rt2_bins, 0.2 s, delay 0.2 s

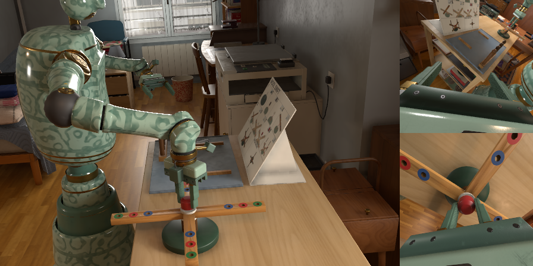R 379 -571 899, 0 0 -100, 68 -74 0, 37. L 355 307 947, 41 -78 -47, -85 -51 11, 110. Base. Camera 320 -1533 1486, 10 92 -38, 99 -13 -6

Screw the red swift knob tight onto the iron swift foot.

0 128 128 128 129 127 200 143 128 128 128 128 128 128 0 128 128 128
